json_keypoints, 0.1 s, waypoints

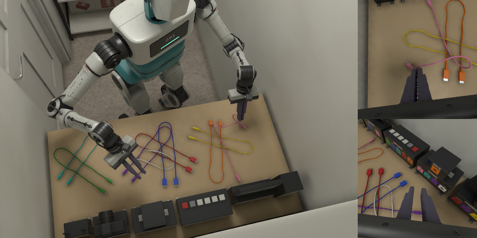R 474 -418 973, 63 11 -77, 18 -98 0, 18. L 542 118 890, 37 -18 -91, -45 -89 -1, 3. Base. Camera 738 -526 2255, -25 28 -93, 64 76 5
{"right": {"points": [398.2, -431.2, 1064.5, 470.9, -399.3, 972.5, 477.5, -436.4, 972.6]}, "left": {"points": [498.4, 139.2, 999.2, 537.2, 107.4, 889.6, 547.6, 128.0, 889.7]}, "base": [0.0, 0.0, 0.000]}

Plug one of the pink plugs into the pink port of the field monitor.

{"right": {"points": [397.2, -431.0, 1063.9, 470.9, -399.3, 972.7, 477.3, -436.6, 972.7]}, "left": {"points": [476.1, 137.0, 956.1, 500.7, 106.5, 842.2, 512.7, 122.7, 842.3]}}
